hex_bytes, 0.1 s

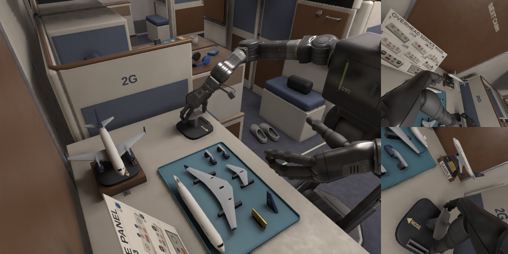R -3 619 908, -19 94 27, -82 0 -58, 94, tips 15 -7 124, 24 101 126, 6 101 126, -10 40 66, -21 39 60. L 194 327 386, -47 16 86, 80 -34 50, 96, tips 15 12 123, 21 -106 124, 4 -106 125, -13 -107 122, -28 -104 102. Base. Camera 694, -2 60 80, 100 3 0

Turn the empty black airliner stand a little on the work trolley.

8008008008008008000C58008278008007E68008007E8800800800800800800800800800800800800800000800800800800800800800800800800800800800800800800800800
